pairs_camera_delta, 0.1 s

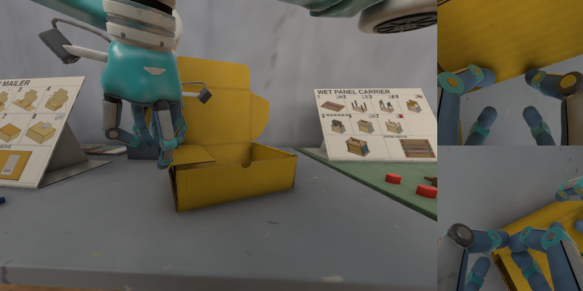R -103 -1 219, -21 81 55, 71 -26 66, 8, tips 0 -10 118, 6 0 116, 0 11 117, -39 0 125. L -122 -3 315, -7 98 20, 67 20 -71, 43, tips 0 28 124, 28 0 123, 0 -28 124, -27 0 124. Base. Head 0 12. Camera 160, 0 -98 -21

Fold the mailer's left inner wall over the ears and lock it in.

R: position x=+34 y=-5 z=+0 rotation rx=-0.1 ry=+0.0 rz=+0.1 grip=+22 thumb thumb_x=+0 thumb_y=-12 thumb_z=+5 index index_x=+16 index_y=+0 index_z=+7 middle middle_x=+0 middle_y=+12 middle_z=+6 ring ring_x=+1 ring_y=+0 ring_z=-2 | L: position x=+1 y=-12 z=-3 rotation rx=+0.4 ry=-0.1 rz=+0.3 grip=+4 thumb thumb_x=+0 thumb_y=+4 thumb_z=+1 index index_x=+0 index_y=+0 index_z=+0 middle middle_x=+0 middle_y=-1 middle_z=+0 ring ring_x=+0 ring_y=+0 ring_z=+0 | base forward=+0 left=+0 turn_left=+0.0
